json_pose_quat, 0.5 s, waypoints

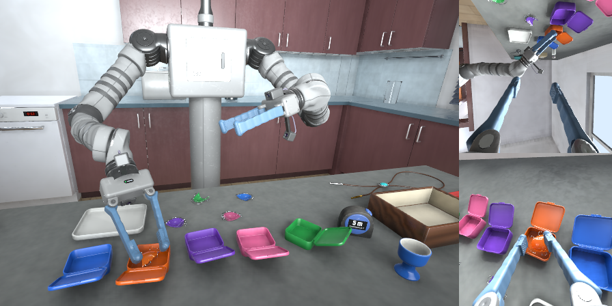R 715 -233 33, 70 31 -64, 40 -92 0, 37. L 587 -35 240, 20 -93 -30, 97 16 17, 70. Camera 1125 -194 366, -91 26 -33, 26 96 3
{"right": {"position": [0.715, -0.233, 0.033], "rotation": [0.086, -0.887, -0.186, -0.414], "gripper": 0.037}, "left": {"position": [0.587, -0.035, 0.240], "rotation": [0.493, 0.560, 0.579, -0.329], "gripper": 0.070}}

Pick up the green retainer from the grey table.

{"right": {"gripper": 0.052}}
